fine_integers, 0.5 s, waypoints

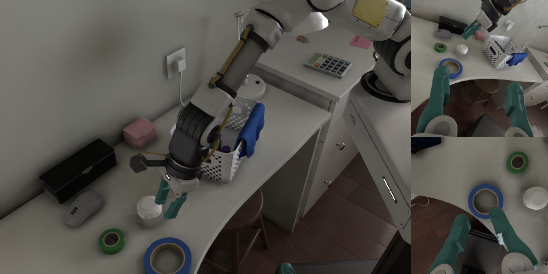R 572 50 971, 36 20 -91, 49 -87 0, 26. L 419 265 1046, 41 -87 -27, -87 -47 17, 72. Camera 514 505 1572, -3 -73 -68, -100 5 0
57169,4999,97105,-28810,-7480,-6131,2561,41894,26499,104635,18223,-9369,12314,7200

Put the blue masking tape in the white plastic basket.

57079,4946,92141,-28805,-7483,-6137,2561,41820,26457,99694,18240,-9388,12322,7200
